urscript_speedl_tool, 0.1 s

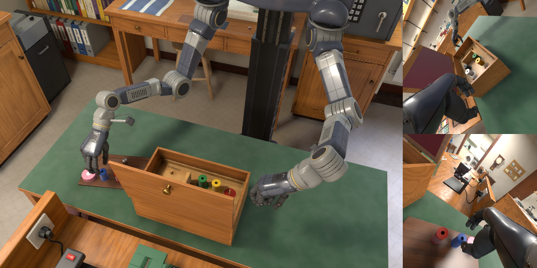R -374 960 708, -6 98 -18, -37 -19 -91, 35, tips 15 22 124, 24 72 126, 7 72 125, -10 40 66, -22 39 59. L 177 853 493, -7 98 -19, 93 0 -35, 30, tips 15 -24 124, 24 -70 126, 6 -69 125, -10 -40 66, -22 -39 60. Base. Camera 1040, -1 75 67, 100 2 0

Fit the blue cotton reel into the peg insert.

speedl(in_tool([0.002, -0.004, 0.028, 0.00, 0.00, 0.00]), a=5) # right
rq_move(148) # right
set_thumb([-0.001, -0.041, 0.000]) # right
set_index([0.000, 0.036, 0.000]) # right
set_middle([0.000, 0.039, 0.000]) # right
set_ring([0.000, 0.000, 0.000]) # right
set_little([0.000, 0.000, 0.000]) # right
speedl(in_tool([0.000, 0.000, 0.000, 0.00, 0.00, 0.00]), a=5) # left
rq_move(175) # left
set_thumb([0.000, 0.000, 0.000]) # left
set_index([0.000, 0.000, 0.000]) # left
set_middle([0.000, 0.000, 0.000]) # left
set_ring([0.000, 0.000, 0.000]) # left
set_little([0.000, 0.000, 0.000]) # left
set_base([0.000, 0.000, 0.00])
